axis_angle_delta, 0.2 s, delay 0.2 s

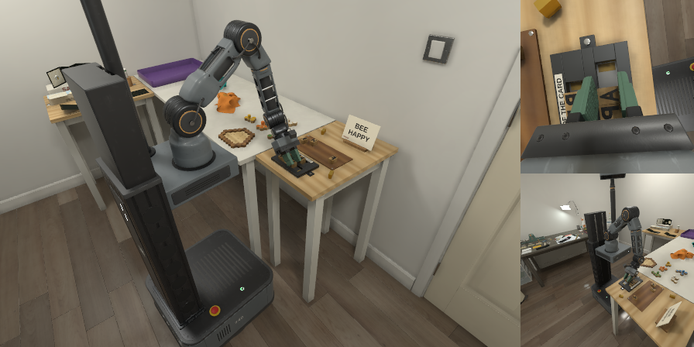R 401 -172 37, -6 -65 -76, -100 9 0, 29. Base. Camera -316 -840 702, 51 63 -59, 75 -66 -5

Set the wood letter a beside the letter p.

position: 0.0 0.1 -0.1; gripper: 4.4
base: 0.0 0.0 0.0
